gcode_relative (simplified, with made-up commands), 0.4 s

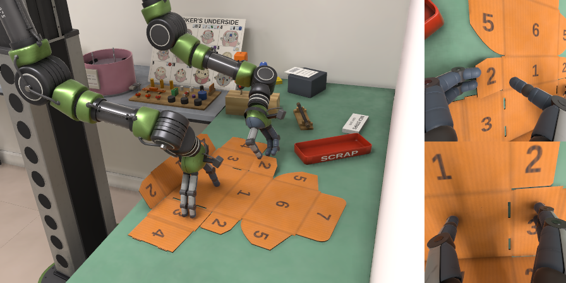R 507 -72 17, 15 -1 -99, 4 -100 2, 126, tips 0 -76 145, 12 74 147, -12 76 146. L 590 142 42, 36 -34 -87, -12 -94 32, 47, tips 0 31 129, 12 -30 131, -12 -35 131. Base. Camera 1038 -851 696, -47 74 -48, 86 51 -5

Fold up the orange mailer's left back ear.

T1 G91 G1 X-0.1 Y-1.2 Z-0.2 A0.0 B0.0 C0.0 S119.8
T2 G91 G1 X1.0 Y-36.5 Z21.1 A1.6 B0.3 C0.9 S35.4
T2 M100 (middle) 0.0 2.4 -1.3
M100 (base) 0.1 -0.1 -0.1
